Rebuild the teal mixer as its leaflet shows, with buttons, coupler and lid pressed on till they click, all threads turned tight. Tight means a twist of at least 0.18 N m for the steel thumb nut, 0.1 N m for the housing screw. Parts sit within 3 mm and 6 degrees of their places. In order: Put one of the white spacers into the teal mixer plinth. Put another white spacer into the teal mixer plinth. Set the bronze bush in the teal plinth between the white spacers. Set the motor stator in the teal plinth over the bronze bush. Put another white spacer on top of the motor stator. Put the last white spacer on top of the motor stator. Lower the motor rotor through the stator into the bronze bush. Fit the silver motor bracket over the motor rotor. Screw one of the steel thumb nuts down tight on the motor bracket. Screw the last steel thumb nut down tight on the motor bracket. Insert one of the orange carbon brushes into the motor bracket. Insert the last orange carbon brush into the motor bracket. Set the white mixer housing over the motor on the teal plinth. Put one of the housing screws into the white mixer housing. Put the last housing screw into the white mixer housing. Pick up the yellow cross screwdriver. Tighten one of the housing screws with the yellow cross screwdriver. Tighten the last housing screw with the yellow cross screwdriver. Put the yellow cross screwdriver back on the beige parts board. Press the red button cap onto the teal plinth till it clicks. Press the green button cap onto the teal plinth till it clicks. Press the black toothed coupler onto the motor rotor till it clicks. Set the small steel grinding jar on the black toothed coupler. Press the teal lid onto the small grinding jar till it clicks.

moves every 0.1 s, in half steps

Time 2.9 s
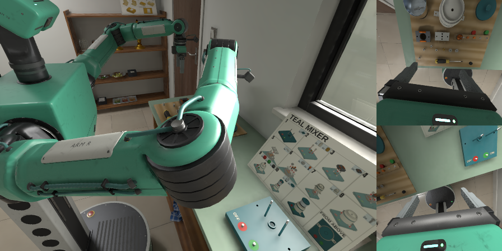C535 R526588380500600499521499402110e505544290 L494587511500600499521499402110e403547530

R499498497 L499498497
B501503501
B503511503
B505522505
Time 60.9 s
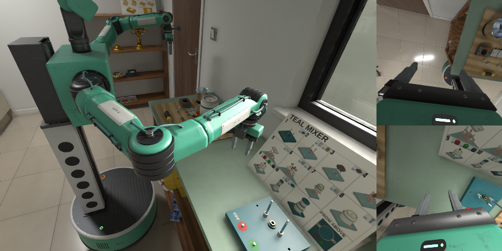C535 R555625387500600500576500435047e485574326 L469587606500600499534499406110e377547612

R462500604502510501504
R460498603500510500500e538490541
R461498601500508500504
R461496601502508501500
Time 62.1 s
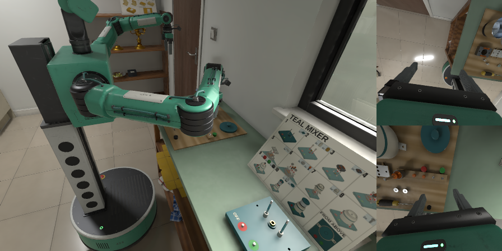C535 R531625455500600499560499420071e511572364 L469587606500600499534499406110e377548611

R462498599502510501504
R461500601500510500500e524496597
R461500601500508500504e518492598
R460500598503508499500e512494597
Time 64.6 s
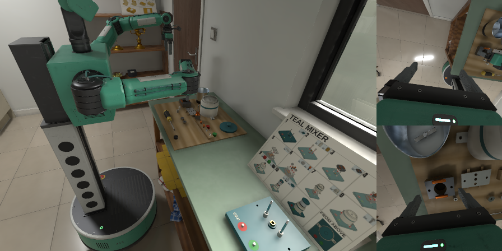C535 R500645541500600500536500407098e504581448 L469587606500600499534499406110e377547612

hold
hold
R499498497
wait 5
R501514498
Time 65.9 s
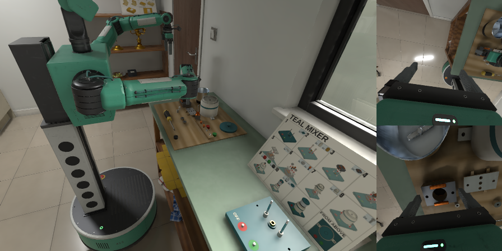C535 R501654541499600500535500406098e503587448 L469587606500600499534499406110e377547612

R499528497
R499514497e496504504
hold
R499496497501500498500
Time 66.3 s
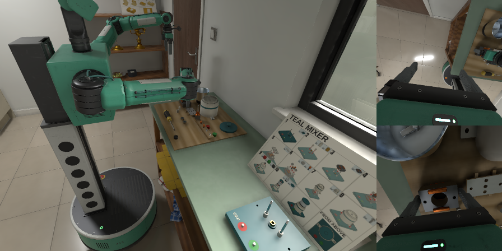C535 R501658541499600500535500406098e503588449 L469587606500600499534499406110e376546612

hold
R499498497500500500480
hold
hold
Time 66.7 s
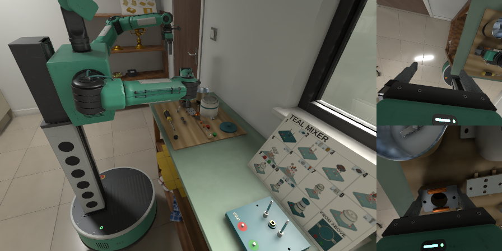C535 R501658541500600500535500406084e503588449 L469587606500600499534499406110e376547612

hold
R498488499
R498472499
R498458499
R497458496
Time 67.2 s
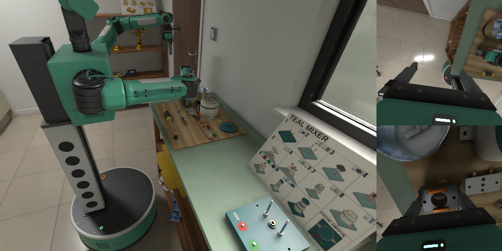C535 R501654541500600500535500406084e503586448 L469588607500600499534499406110e376547612

R497464496
hold
hold
hold
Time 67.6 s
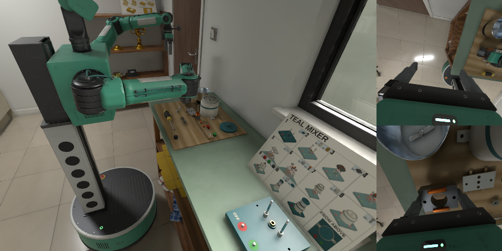C535 R501650541500600500535500406084e504584448 L469587606500600499534499406110e376547612

hold
hold
R497468496
R500442496
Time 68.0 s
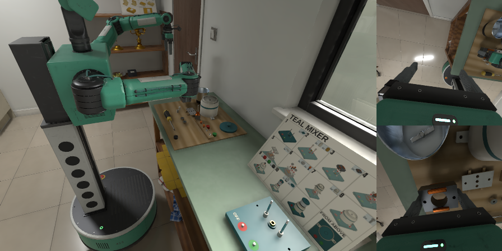C535 R501647541500600500535500406084e504583448 L469588606500600499534499406110e376547612

R501422494e503456499
R501414485
R513418460
R524436434
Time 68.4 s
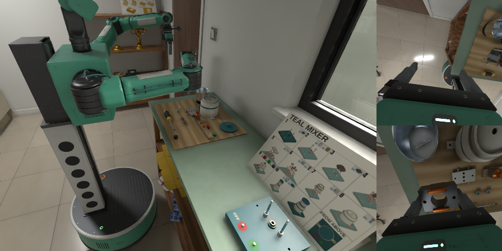C535 R503631535500600500535500406084e506574444 L468588607500600499534499406110e376547612

R536460410
R539480399e534490410
R541492395e530496403
R539492394e525500401
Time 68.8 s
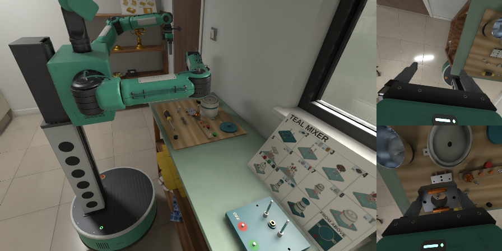C535 R512627514500600500535500406084e514572423 L469587606500600499534499406110e376547612

R539492394e519496404
R539492394e513502402
R541492395e508504403
R542494393e502498403
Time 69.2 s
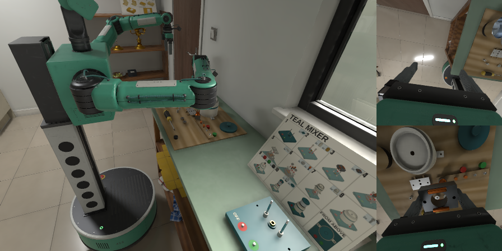C535 R521627491500600500535500406084e517572401 L469587606500600499534499406110e376546612

R540494393e496498404
R539490394e492502409
R541490395e487502413
R541492395e483502413
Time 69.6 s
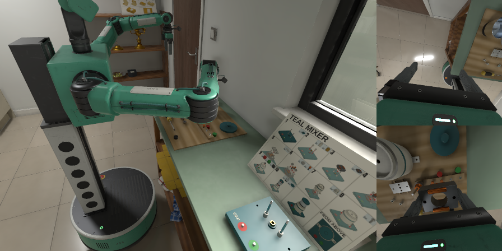C535 R530626468500600500535500406084e515572379 L469587606500600499534499406110e376547612

R539492394e478502413
R538492396e476502419
R538492396e471500423 Le509502500
R538492396e470500429
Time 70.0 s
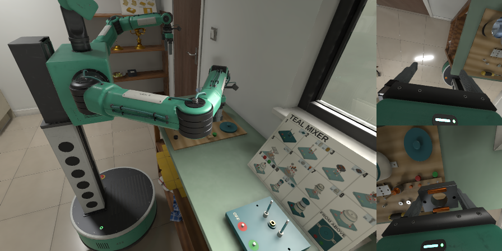C535 R538626445500600500535500406084e509572360 L469588606500600499534499406110e376546612

R538492396e466502429
R540488397500500500500e468500439
R538490396e465504440
R540488397e469500451
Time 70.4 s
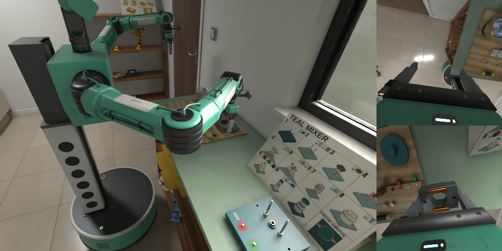C535 R547625423499600500535500406084e501573344 L469587606500600499534499406110e376547612

R538492396e468504453
R537490398e468498457
R537490398
R537490398
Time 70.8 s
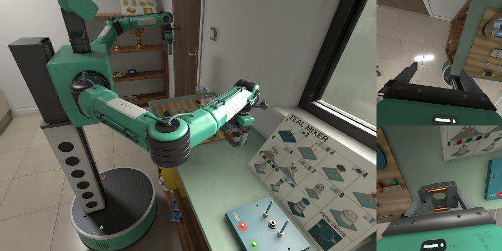C535 R556625400499600500535501406084e493573334 L469587606500600499534499406110e376548612

R539490399
R537492398
R537490398e484498483
R536490400e488494488
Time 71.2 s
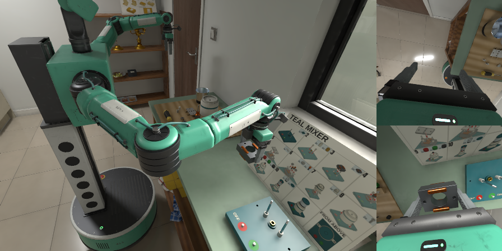C535 R565624377499600500535501406084e487574328 L469587606500600499534499406110e376547612

R536490400e496494496
R536490400
R538488401
R538488401500500500500
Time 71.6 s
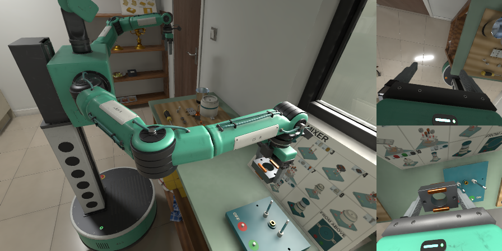C535 R574624354499600500535501406084e485574326 L469587606500600499534499406110e377548612

R536490400
R536492404
R532504418e529496528
R526520435
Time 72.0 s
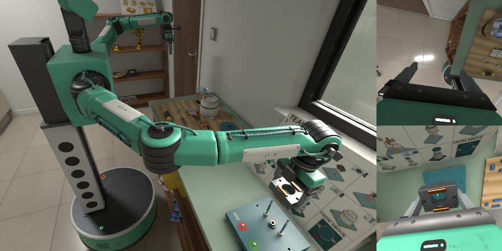C535 R582625334498600501535501406084e489574330 L469587606500600499534499406110e377547612

R514526462
R503526490
R498512504
hold
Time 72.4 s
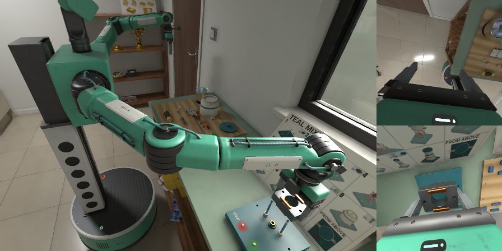C535 R584631330498600500535501406084e491576331 L469587606500600499534499406110e376547612

hold
hold
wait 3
R496490504
R495490506
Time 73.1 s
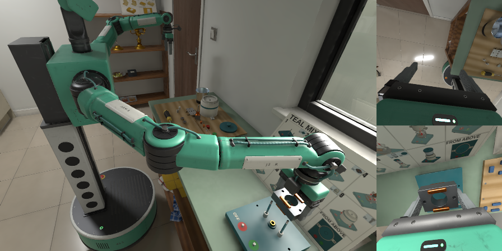C535 R584631331498600500535501406084e491576331 L469587606500600499534499406110e376547612

hold
R495490502
hold
hold
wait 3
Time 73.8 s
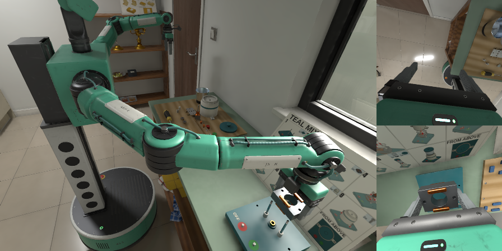C535 R583631331498600500535501406084e490576331 L469587606500600499534499406110e376547612

R487492498
R476494495498500499500
R470494489
R470494489
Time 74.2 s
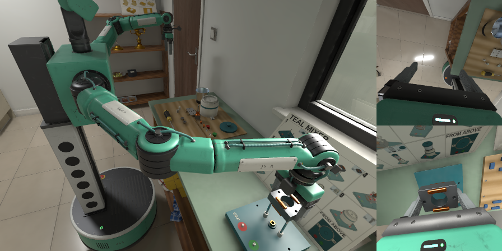C535 R580631330499600499535500406084e487576327 L469587606500600499534499406110e376547612

R476496495
R484498496
R491496500
hold
